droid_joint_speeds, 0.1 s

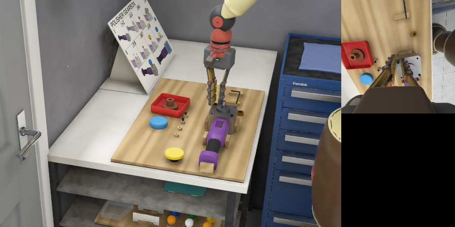R joints 14 10 33 98 0 39 88, 533 -127 95, 0 0 -100, -98 22 0, 14. Torso joints 258. Base. Camera 385 1549 943, 15 -87 -48, -98 -19 2

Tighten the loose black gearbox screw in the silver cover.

[0.00, 0.03, -0.01, -0.04, -0.01, 0.03, -2.07, 0.89, 0.000, 0.000, 0.000, 0.00]
